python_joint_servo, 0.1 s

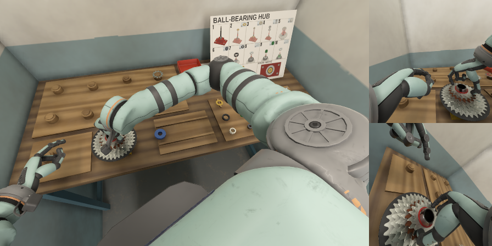R joints 65 37 -73 115 59 -88 95, 429 -8 85, 0 0 -100, 91 42 0, 37, tips 13 6 99, 12 73 99, 5 37 53. L joints 0 23 -13 137 50 -72 66, 388 110 137, 17 -68 -71, -98 -5 -19, 0, tips 28 -65 80, 24 -92 101, 4 -34 54. Torso joints 281. Base. Camera 95 -43 576, 41 -34 -84, -58 -81 5
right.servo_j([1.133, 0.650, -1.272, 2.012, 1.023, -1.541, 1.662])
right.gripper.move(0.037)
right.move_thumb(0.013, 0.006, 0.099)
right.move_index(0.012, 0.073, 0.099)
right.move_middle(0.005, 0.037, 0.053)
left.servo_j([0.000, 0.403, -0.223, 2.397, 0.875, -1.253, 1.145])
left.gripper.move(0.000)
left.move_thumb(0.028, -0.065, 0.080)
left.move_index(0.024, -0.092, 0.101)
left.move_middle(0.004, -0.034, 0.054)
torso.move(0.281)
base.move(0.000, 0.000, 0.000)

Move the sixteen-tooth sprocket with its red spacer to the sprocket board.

right.servo_j([1.139, 0.654, -1.267, 2.021, 1.034, -1.551, 1.667])
right.gripper.move(0.022)
right.move_thumb(0.013, 0.013, 0.098)
right.move_index(0.013, 0.065, 0.098)
left.move_thumb(0.027, -0.066, 0.080)
